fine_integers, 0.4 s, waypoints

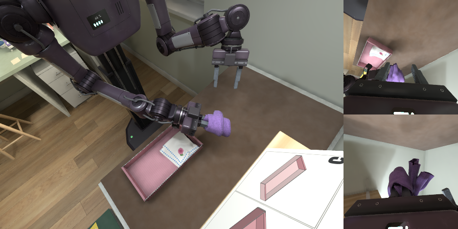R 571 47 231, 84 50 -22, -53 84 -9, 4. L 493 179 273, 27 -38 -88, 84 54 2, 60. Base. Camera 696 -196 736, -46 28 -84, 68 72 -14
57051,4698,23061,-5667,17107,3206,397,49309,17880,27259,12938,23597,-2927,5964,0,0,0

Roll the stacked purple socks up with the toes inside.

55967,517,22213,-5359,17685,2518,3,49309,17878,27282,12938,23594,-2925,5964,-1,1,-3
